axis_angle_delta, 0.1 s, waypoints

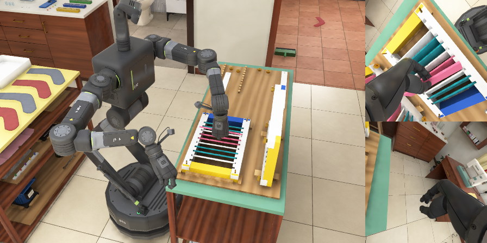R 462 -396 140, 1 0 -100, 93 -38 1, 9, tips 15 29 125, 24 51 126, 7 55 125, -10 43 56, -21 41 51. L 506 11 123, -8 71 -70, -14 68 72, 2, tips 15 -38 124, 24 -55 126, 7 -55 125, -10 -43 56, -22 -42 51. Base. Camera 951 -1142 1171, -38 68 -63, 88 47 -3

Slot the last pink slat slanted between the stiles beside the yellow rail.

right position: 0.0 0.0 0.0; rotation: -0.78 -0.62 0.11 0.1; gripper: 0.9; thumb: 0.0 0.0 0.0; index: 0.1 0.2 0.0; middle: 0.0 0.0 0.0; ring: 0.0 0.0 0.0; little: 0.0 -0.1 0.1
left position: 0.0 0.0 0.0; rotation: -0.51 -0.86 -0.03 0.5; gripper: 0.0; thumb: 0.2 -1.6 -0.6; index: -0.2 0.9 -0.3; middle: -0.1 0.7 -0.3; ring: 0.0 0.0 0.0; little: 0.0 0.0 0.0
base: 0.6 -2.6 0.0
